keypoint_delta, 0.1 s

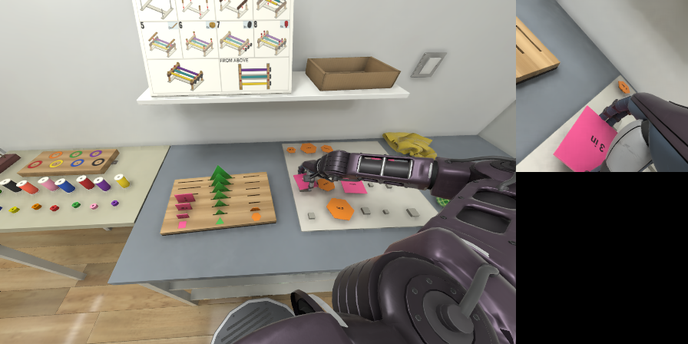R 178 495 420, 0 100 1, -22 -1 98, 68, tips 13 -1 105, 20 80 105, 6 80 105, -8 35 48, -19 35 44. Base. Head -28 47. Camera 554, 0 73 68, 100 0 0

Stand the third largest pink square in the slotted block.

R490498502491499510513502483t500509501i500494501m500496500r500500500l500500500 E500500
